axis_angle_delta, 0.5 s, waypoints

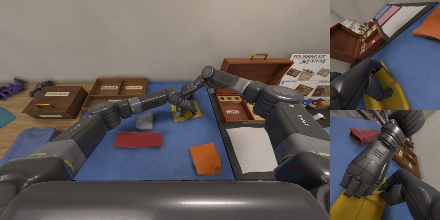R 534 -134 63, -1 2 -100, -9 100 2, 0, tips 14 35 124, 24 47 125, 4 49 126, -13 47 122, -28 49 109. L 444 -140 29, 5 -1 -100, -8 100 -1, 44, tips 15 -17 124, 21 -76 125, 4 -76 125, -12 -77 122, -27 -79 109. Base. Head 0 54. Camera 68 -2 624, 58 0 -82, 0 -100 0

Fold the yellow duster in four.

right position: 0.0 0.0 0.1; thumb: 0.3 2.1 -0.8; index: -0.4 -1.1 -0.5; middle: 0.0 -0.6 -0.4; ring: 0.0 0.0 0.0; little: 0.0 0.1 0.0
left position: 0.2 -0.3 -0.2; rotation: -0.11 0.02 0.99 3.8; gripper: 4.2; thumb: 0.0 -0.4 0.0; index: 0.0 0.1 0.0; middle: 0.0 0.1 0.0; ring: 0.0 0.5 0.0; little: 0.0 0.4 0.0
base: 0.0 0.0 0.0
